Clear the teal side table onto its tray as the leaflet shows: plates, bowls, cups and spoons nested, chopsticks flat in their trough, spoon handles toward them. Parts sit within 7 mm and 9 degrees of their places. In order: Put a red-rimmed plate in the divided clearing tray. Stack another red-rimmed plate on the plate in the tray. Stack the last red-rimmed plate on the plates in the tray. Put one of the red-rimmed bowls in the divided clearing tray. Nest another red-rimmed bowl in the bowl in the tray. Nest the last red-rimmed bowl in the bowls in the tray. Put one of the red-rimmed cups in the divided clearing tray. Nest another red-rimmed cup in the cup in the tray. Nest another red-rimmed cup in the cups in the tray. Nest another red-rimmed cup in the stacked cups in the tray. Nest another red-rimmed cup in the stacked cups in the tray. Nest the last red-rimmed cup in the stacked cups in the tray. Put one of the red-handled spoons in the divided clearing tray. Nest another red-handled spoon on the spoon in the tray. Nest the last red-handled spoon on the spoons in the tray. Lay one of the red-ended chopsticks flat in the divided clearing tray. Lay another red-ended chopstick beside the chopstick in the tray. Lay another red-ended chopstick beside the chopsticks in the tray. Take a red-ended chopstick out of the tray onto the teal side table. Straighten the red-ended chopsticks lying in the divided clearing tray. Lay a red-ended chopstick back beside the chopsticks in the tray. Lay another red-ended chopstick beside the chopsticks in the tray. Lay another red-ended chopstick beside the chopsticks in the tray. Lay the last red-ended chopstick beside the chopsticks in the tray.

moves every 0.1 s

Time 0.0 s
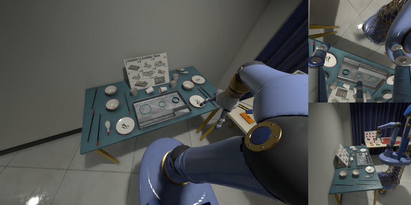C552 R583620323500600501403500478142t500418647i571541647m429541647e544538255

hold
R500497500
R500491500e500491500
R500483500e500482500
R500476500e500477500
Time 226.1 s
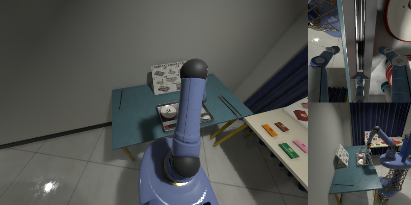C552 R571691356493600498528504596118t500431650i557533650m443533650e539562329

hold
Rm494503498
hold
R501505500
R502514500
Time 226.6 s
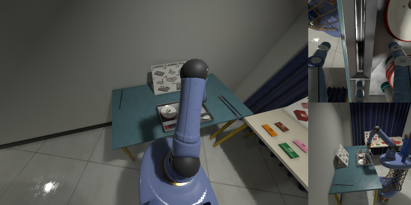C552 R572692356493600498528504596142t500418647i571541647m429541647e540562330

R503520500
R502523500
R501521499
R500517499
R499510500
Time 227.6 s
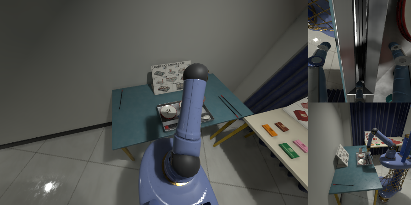C552 R571704356493600498528503596142t500418647i571541647m429541647e545570335

R502501501
R502501500
R500501500
R498501499
R498500499
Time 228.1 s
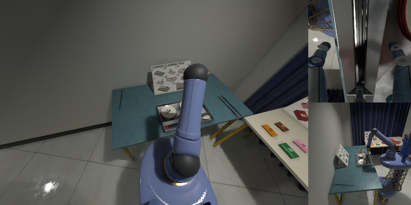C552 R571705356493600498528503596142t500418647i571541647m428541646e545570335

R498500499
R498500500
Rm501500501
Rm502500501
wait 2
R499500499
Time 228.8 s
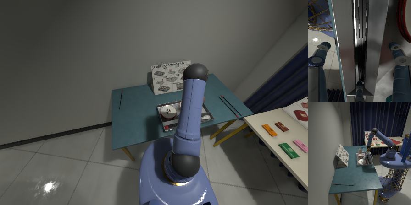C552 R571705355494600498528503596142t500418647i571541647m429541647e545570335

Rm502499500
R499500499
R498501499
hold
hold
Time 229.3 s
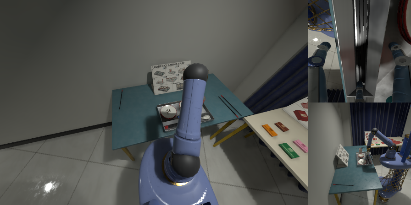C552 R570705355494600498528503596142t500418647i571541647m430541646e545570335

Rt500503500i498499500
Rt500505500i496497500
hold
Rt500504499i497498499
Rt500501501i498499501m504497502
Rt500502501i497498501m507496502
Rt500502501i497498501m507496502
hold
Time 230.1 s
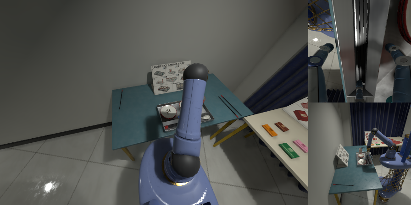C552 R570705355494600498528503596134t500426648i563536648m432539647e545570335

hold
hold
Ri499500500
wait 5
R500499500
R500498500
R500497500t500502500i499499500m506497501
R500496500m505497501
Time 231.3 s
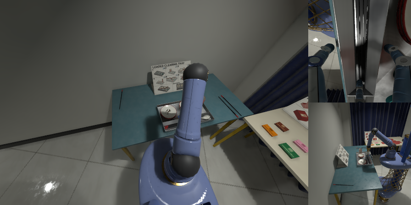C552 R570704355493600498528503596130t500427648i561536648m435538648e544569335

R500495500i499499500
R500495500t500497499i504502499m498501499
R500495500
R500495500
hold
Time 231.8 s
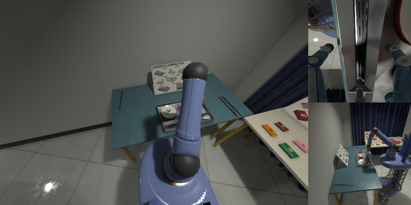C552 R570702355493600498528503596133t500425647i564537647m436537647e543567333

hold
hold
hold
R503501500
R505502501
R505504502
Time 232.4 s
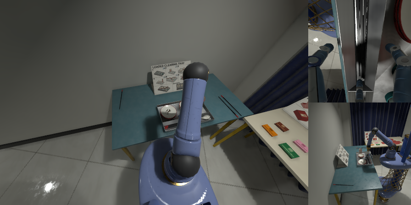C552 R571702355493600498528503596133t500425647i564537647m435537647e544568334

R504505501
R503506500
R501505500
R500504500
R500504500
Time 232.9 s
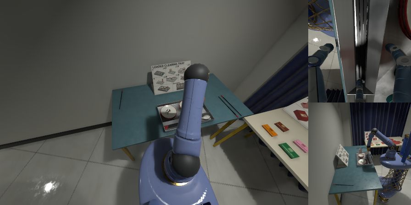C552 R572705356493600498528504596133t500425647i564537647m435537647e546570335

hold
R501502500
R500501500
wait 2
R499500500
Rt500504500i499499500m502499500
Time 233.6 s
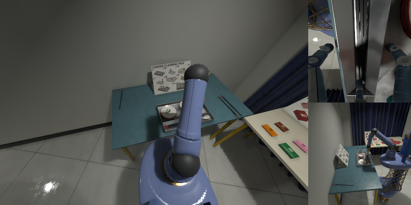C552 R572705356494600499528503596134t500425647i564537647m435537647e546570335

R499500500t500506500i497498500m504498500
hold
Ri497499500m504498500
Rt500501500i497499499m501500500
Rt500497500i499500500m502499501
Rt500501501i496498501m507496502
